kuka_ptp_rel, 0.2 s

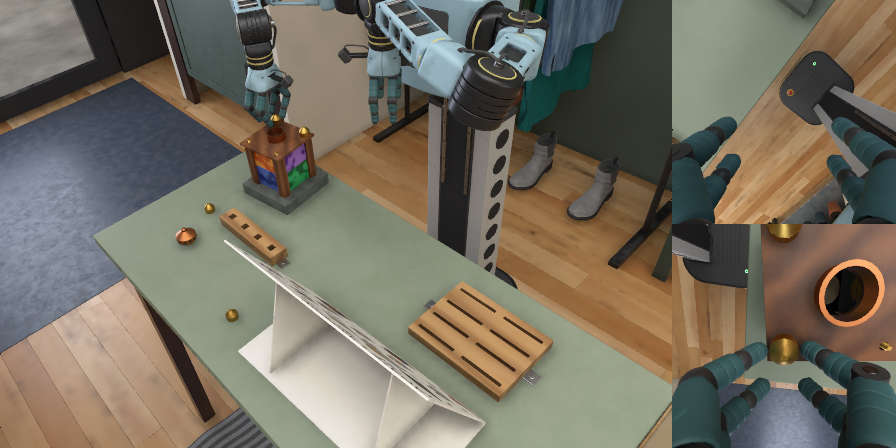R joints 84 69 -80 131 -90 95 -127, 366 -231 166, 0 -2 -100, 99 15 0, 27, tips 18 -21 131, 19 22 131, -19 21 131, -19 -21 131. L joints 99 29 -74 135 -70 98 -33, 252 52 251, 0 0 -100, -78 -63 0, 79, tips 19 48 131, 19 -48 131, -19 -48 131, -19 48 131. Torso joints 724. Base. Camera 988 817 895, -44 -59 -67, -75 66 -10

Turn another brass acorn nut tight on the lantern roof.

R: PTP_REL {A1 -0.58, A2 -1.29, A3 0.56, A4 -1.12, A5 -0.60, A6 -0.08, A7 -21.13}
R: GRIP(26.7)
L: GRIP(79.7)
